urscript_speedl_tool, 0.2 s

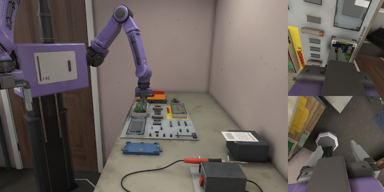R -417 210 588, 0 100 0, -70 0 -72, 94. L -3 385 1110, 0 100 0, -100 0 8, 9. Base. Camera 439, 0 27 96, 100 1 0

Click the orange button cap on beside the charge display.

speedl(in_tool([0.000, 0.000, 0.000, 0.00, 0.00, 0.00]), a=5) # right
rq_move(0) # right
speedl(in_tool([0.000, -0.003, 0.005, 0.00, 0.00, 0.00]), a=5) # left
rq_move(255) # left
set_base([0.000, 0.000, 0.00])
